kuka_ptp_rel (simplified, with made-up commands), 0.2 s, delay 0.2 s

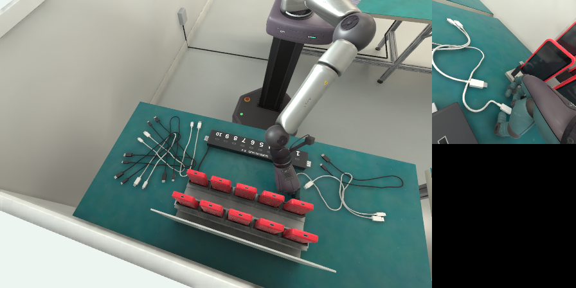R joints -29 87 -49 60 -66 -51 96, 720 168 -3, -4 15 -99, 83 56 5, 20, tips 15 22 106, 17 71 109, 7 43 67, -10 41 58, -22 40 53. Torso joints 747. Base. Camera 985 16 754, -41 -21 -89, -35 93 -6

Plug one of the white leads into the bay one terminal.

PTP_REL {A1 -0.51, A2 -1.71, A3 -0.55, A4 1.32, A5 -1.01, A6 -0.78, A7 0.67}
GRIP(21.8)
SET_thumb({thumb_x 0.4, thumb_y 2.9, thumb_z 0.8})
SET_ring({ring_x 0.0, ring_y 0.8, ring_z 1.6})
SET_little({little_x 0.2, little_y 0.5, little_z 1.0})
